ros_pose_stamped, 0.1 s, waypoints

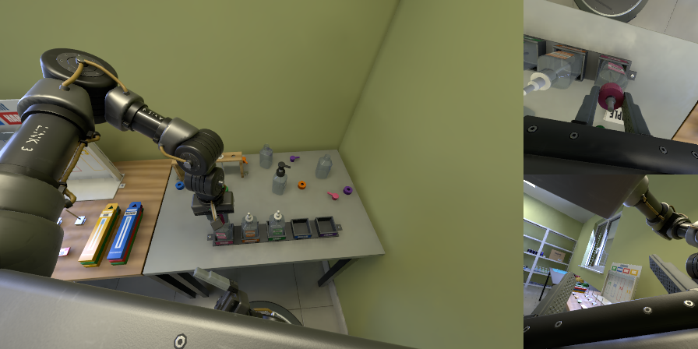R 155 172 264, 14 85 50, 78 -41 47, 110. L 393 191 141, 0 0 -100, -23 97 0, 34. Base. Head 9 51. Camera 126 12 720, 63 10 -77, 15 -99 0
right_pose: {position: {x: 0.1550, y: 0.1718, z: 0.2644}, orientation: {x: -0.274, y: -0.416, z: -0.794, w: 0.350}}
right_gripper: {position: 0.1100}
left_pose: {position: {x: 0.3931, y: 0.1914, z: 0.1407}, orientation: {x: -0.118, y: 0.993, z: 0.001, w: 0.002}}
left_gripper: {position: 0.0335}
base: {forward: 0.0000, left: 0.0000, turn_left: 0.000}
head: {pan: 0.154, tilt: 0.882}

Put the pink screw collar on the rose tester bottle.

right_pose: {position: {x: 0.1555, y: 0.1719, z: 0.2651}, orientation: {x: -0.271, y: -0.415, z: -0.795, w: 0.350}}
left_pose: {position: {x: 0.3923, y: 0.1914, z: 0.1397}, orientation: {x: -0.121, y: 0.993, z: 0.002, w: -0.002}}
left_gripper: {position: 0.0435}
